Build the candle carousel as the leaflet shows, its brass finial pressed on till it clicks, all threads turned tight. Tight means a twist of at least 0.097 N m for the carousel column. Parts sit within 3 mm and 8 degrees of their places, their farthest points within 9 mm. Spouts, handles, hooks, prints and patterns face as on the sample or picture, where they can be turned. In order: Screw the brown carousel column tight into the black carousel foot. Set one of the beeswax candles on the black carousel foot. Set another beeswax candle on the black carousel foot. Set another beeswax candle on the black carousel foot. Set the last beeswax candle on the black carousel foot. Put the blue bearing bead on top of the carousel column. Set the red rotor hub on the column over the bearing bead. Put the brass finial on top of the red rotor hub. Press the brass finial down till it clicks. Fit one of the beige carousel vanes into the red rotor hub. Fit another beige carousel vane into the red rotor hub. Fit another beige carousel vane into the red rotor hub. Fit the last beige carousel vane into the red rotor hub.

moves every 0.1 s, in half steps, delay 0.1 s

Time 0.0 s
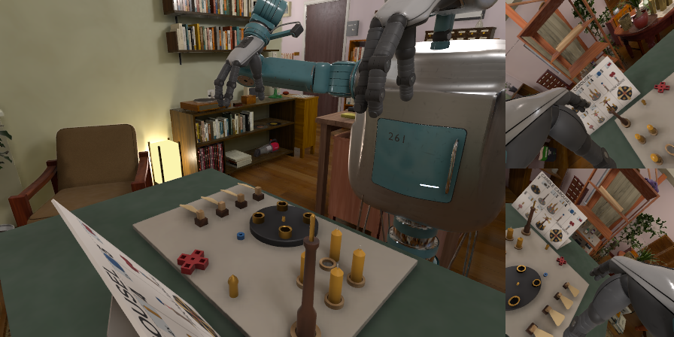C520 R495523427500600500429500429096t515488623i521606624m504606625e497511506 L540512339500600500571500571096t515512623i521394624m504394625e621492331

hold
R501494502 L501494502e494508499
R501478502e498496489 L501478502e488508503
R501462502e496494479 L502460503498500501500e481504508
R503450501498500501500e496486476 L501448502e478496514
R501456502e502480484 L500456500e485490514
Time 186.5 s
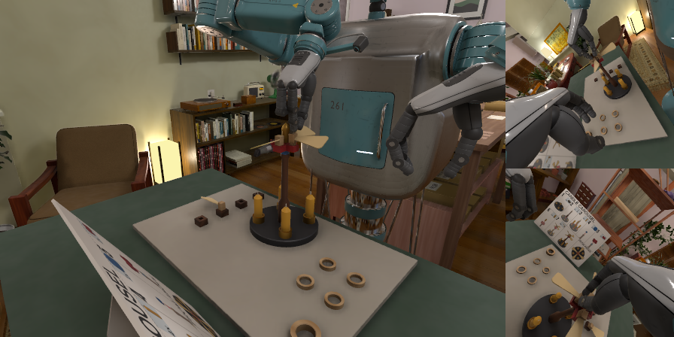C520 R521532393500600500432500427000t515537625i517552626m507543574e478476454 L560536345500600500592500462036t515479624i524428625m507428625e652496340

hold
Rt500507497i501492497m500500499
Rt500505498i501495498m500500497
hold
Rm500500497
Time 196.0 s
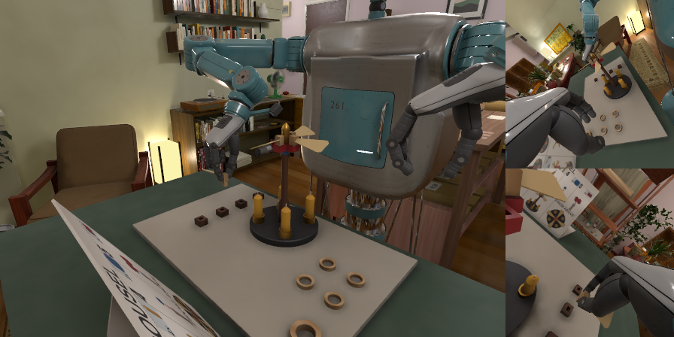C520 R484559410501600496426498433001t515534624i516556626m507544566e461493486 L560536345500600500592500462036t515479624i524428625m507428625e652496340

R558410479502496499500e518440455
R567416478503494501500
R574426475504494499500m500501499
R581434473504492499500
R573452476503492501500
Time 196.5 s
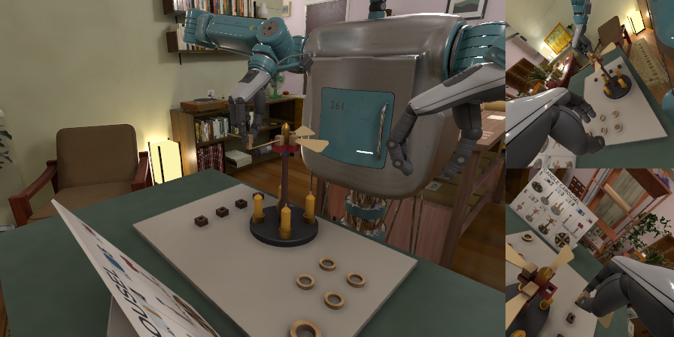C520 R501537403501600498429500430002t515534624i516556626m507544563e467479471 L560536345500600500592500462036t515479624i524428625m507428625e652496340

R557472481503494501500
R536488489
R518502495
R506510498
R500510500
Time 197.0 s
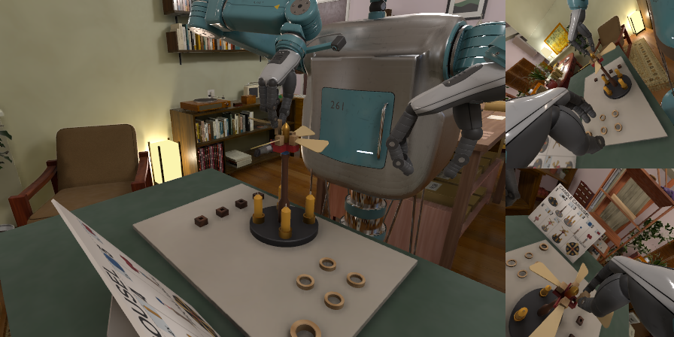C520 R513532400501600500432500427002t515534624i516556626m507545563e472476463 L560536345500600500592500462036t515479624i524428625m507428625e652496340

hold
hold
hold
R500504500499500498500
R497506499497500495500
R497506499497500495500
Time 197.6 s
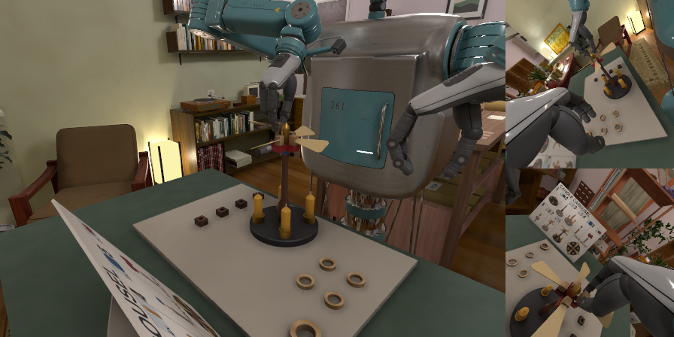C520 R513533400502600499432501427002t515534624i516556626m507545563e471478464 L560536345500600500592500462036t515479624i524428625m507428625e652496340

R498504501496500498500
R500510500
R500514500
R500512500
hold
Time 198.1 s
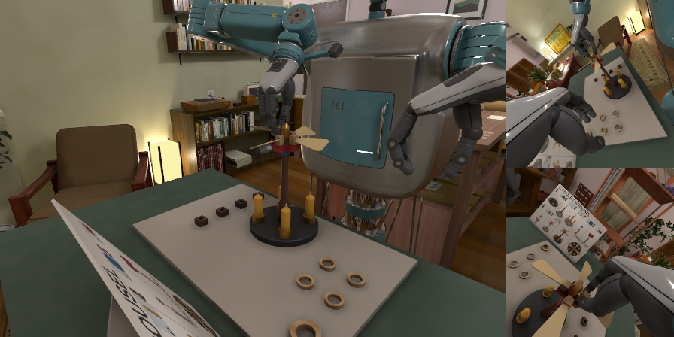C520 R512535400503600497432500427002t515534624i516556626m507545563e470479465 L560536345500600500592500462036t515479624i524428625m507428625e652496340

hold
hold
R501510502t503519493i504480492
R501518502t503522492i504478490e501502497
R502524503
